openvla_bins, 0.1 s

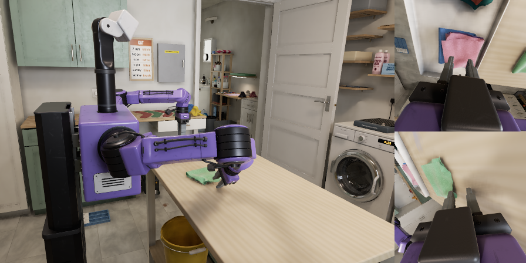R 89 212 1148, -33 55 77, 32 83 -45, 30. L -87 13 1514, -2 97 24, 40 23 -89, 32. Base. Camera 1357, 2 -97 -24

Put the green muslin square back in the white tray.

128 128 128 128 128 128 80 128 128 128 128 128 128 86 128 128 128
